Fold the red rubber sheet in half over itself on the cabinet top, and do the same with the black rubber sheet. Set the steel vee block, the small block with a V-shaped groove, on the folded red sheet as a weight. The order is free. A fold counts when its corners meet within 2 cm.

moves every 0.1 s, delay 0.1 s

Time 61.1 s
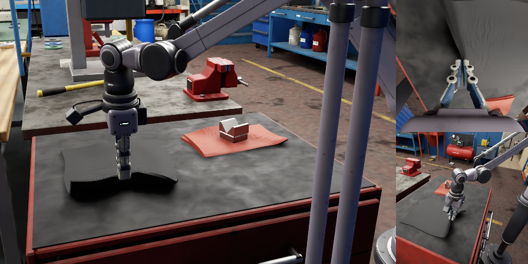C520 R468591440497599510469490594003

hold
hold
hold
hold
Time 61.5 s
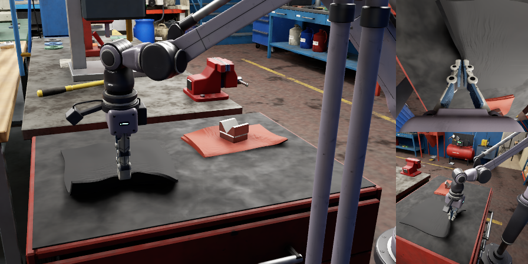C520 R468591440497599510469490594003

hold
hold
hold
hold
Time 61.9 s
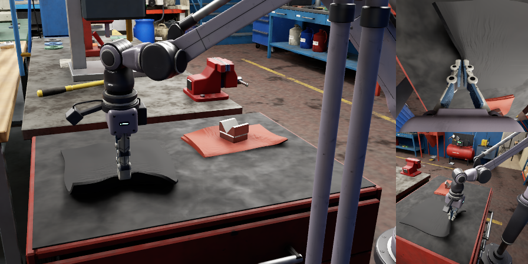C520 R468591440497599510469490594003

hold
hold
hold
R499496504
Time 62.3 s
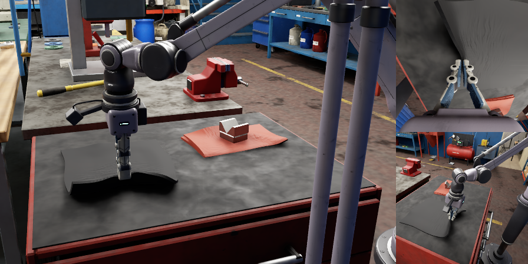C520 R468591440497599510469490594003

R498490508498500500500
R497487512495500499500
R495488516492500497500
R493490519488498496500
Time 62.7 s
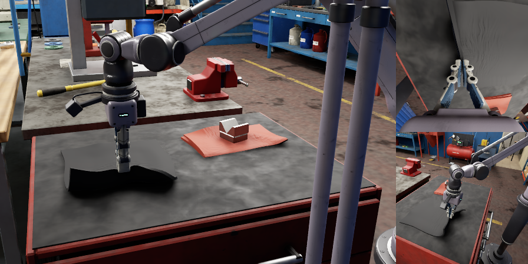C520 R467587443497600507469493595002

R493492522486496496500
R492494526489492497500
R490496531493489499500
R489498533497488501500
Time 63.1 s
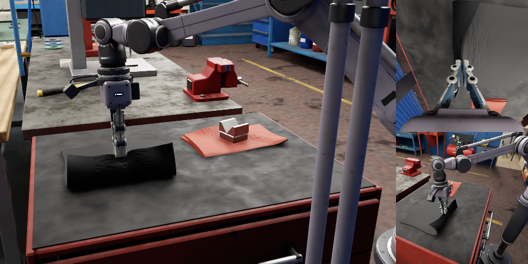C520 R464583453504599489463511592002

R489500534500489502500
R490502531506495503500
R491504529512501504500
R491505527516505505500
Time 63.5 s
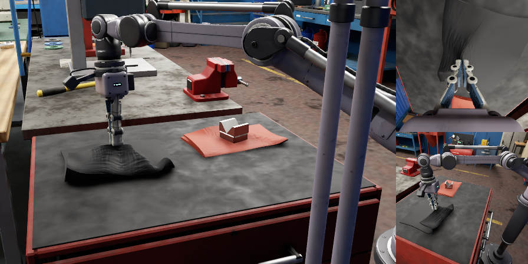C520 R459583467503599490450510586002

R491506526516506505500
R490507528515506505500
R490507530513506505500
R492506527510506504500
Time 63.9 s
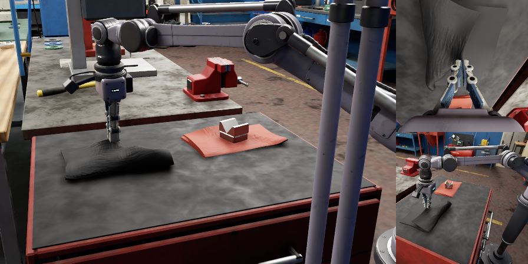C520 R456585477497600509456490589001

R494505523508506504500
R495505518505504503500
R496503513503503502500
R498501506
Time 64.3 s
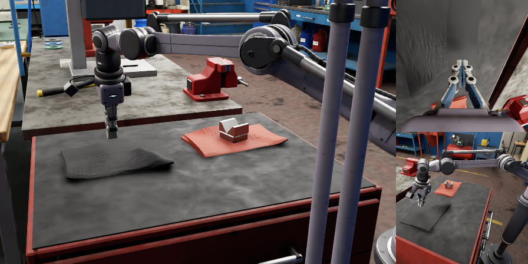C520 R452588489492597524466475591000

hold
hold
R500500500
R500500500500500500540
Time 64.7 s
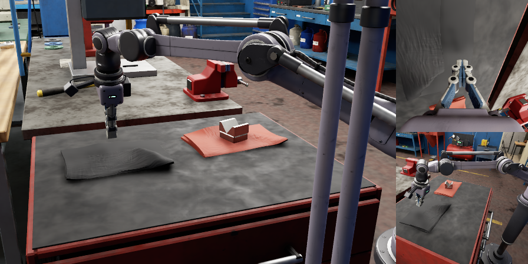C520 R451588490492596525467474591000

R502500493496500499540
R505501483492501497540
R508501474488501496540
R510501467484502495540
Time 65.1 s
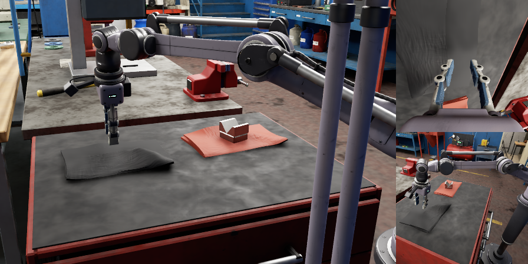C520 R452589487494598520467479592045

R510506468483502495540
R509514472485501495518
R507518482490501497500
R503519492495501499500
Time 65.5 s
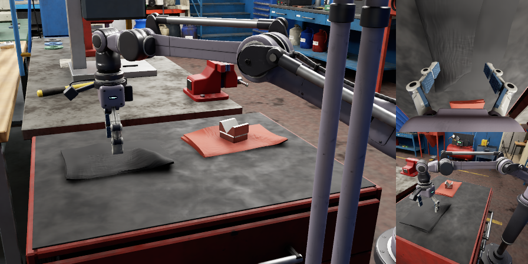C520 R457591474501600498469503595096

R500513498
hold
hold
hold
